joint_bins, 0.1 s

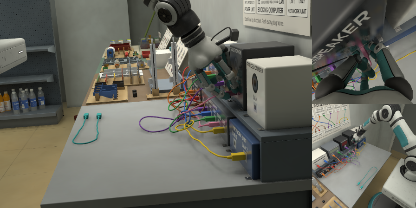R joints 19 48 84 33 20 131, 778 -194 149, 53 2 -85, -84 -3 -53, 37, tips 0 28 100, 18 -8 149, 18 18 150, -13 23 150, -17 -8 149. Torso joints 710. Base. Camera 557 -1286 379, 3 97 -23, 100 -4 -7

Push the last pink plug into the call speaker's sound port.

128 118 139 128 130 121 60 128 128 128 126 132 127 128 128 128 128 128 128 127 129 128 128 128 128 128
